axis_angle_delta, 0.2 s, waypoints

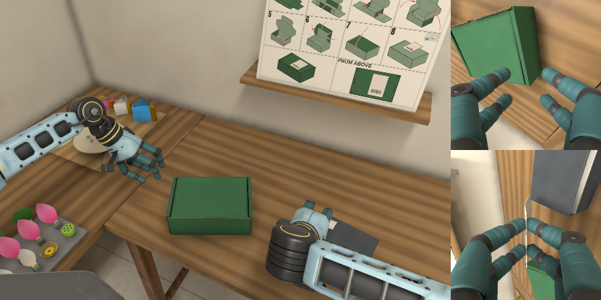R 549 -34 935, 80 -1 -60, -60 0 -80, 0, tips 18 -6 131, 19 7 131, -19 7 130, -19 -6 130. L 524 392 907, 26 -42 -87, -23 84 -48, 35, tips 19 26 131, 19 -25 131, -19 -25 131, -19 26 131. Base. Camera 98 -92 1509, 64 39 -66, 50 -87 -3

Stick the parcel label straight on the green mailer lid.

right position: 0.4 6.1 -0.1; rotation: 0.01 0.07 1.00 7.0; thumb: 0.0 0.4 -0.2; index: 0.0 -0.6 -0.2; middle: 0.0 -0.4 -0.1; ring: 0.0 0.4 -0.2
left position: 0.0 0.0 0.0; gripper: 3.5; thumb: 0.0 0.0 0.0; index: 0.0 0.0 0.0; middle: 0.0 0.0 0.0; ring: 0.0 0.0 0.0
base: 0.0 0.0 0.0
